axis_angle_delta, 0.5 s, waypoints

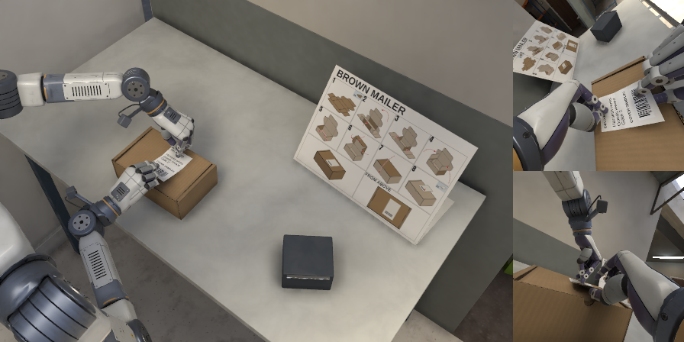R 512 76 111, 89 2 -46, 46 -19 87, 10, tips 15 29 125, 16 63 126, 6 44 74, -10 40 66, -21 39 60. L 614 78 96, 0 -1 -100, -29 96 -1, 0, tips 15 -49 117, 25 -46 124, 5 -37 118, -10 -42 60, -22 -40 55. Base. Camera -1 -675 1219, 48 38 -79, 63 -78 0

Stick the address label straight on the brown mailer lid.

right position: -2.1 -0.1 0.1; rotation: -0.14 0.93 -0.32 0.2; gripper: 0.7; thumb: 0.0 0.3 -0.1; index: 0.0 0.0 0.0; middle: 0.0 0.0 0.0; ring: 0.0 0.0 0.0; little: 0.0 0.0 0.0
left position: 0.0 0.2 -0.8; rotation: 0.99 0.14 0.07 0.4; thumb: -0.5 0.7 0.2; index: 0.3 -0.5 0.2; middle: -0.4 -1.3 0.9; ring: 0.0 0.0 -0.1; little: 0.0 0.0 0.0
base: 0.0 0.0 0.0
